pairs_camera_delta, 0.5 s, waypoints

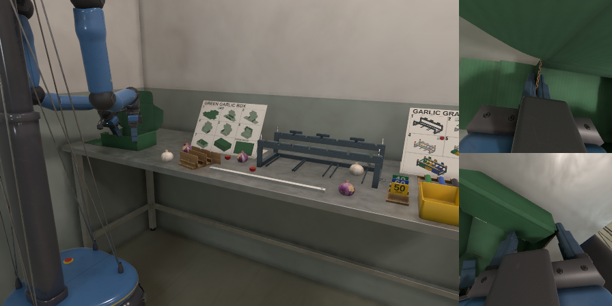R -499 -83 1609, -2 95 31, 29 30 -91, 74. L -651 -106 1790, 20 71 67, 91 12 -40, 6. Base. Camera 435, 1 -96 -27

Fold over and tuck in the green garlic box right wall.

R: position x=+5 y=+4 z=-4 rotation rx=-2.1 ry=+0.8 rz=-0.3 grip=-27 | L: position x=+0 y=+8 z=+2 rotation rx=-1.3 ry=+0.1 rz=+0.7 grip=-6 | base forward=+0 left=+0 turn_left=+0.0
